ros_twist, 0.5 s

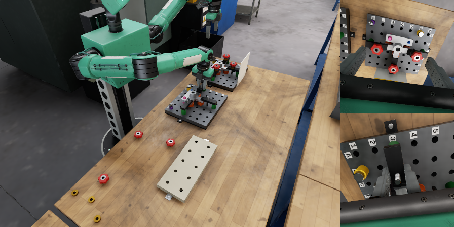R 503 201 76, 0 0 -100, 99 15 0, 26. L 386 453 285, 0 -1 -100, -18 98 0, 110. Base. Camera 1070 -683 824, -50 54 -67, 75 66 -4

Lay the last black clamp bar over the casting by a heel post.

right_twist: {linear: {x: 0.000, y: -0.001, z: 0.013}, angular: {x: 0.00, y: 0.00, z: 0.00}}
right_gripper: {position: 0.041}
left_twist: {linear: {x: 0.000, y: 0.000, z: 0.000}, angular: {x: 0.00, y: 0.00, z: 0.00}}
left_gripper: {position: 0.110}
cmd_vel: {linear: {x: 0.000, y: 0.000}, angular: {z: 0.000}}
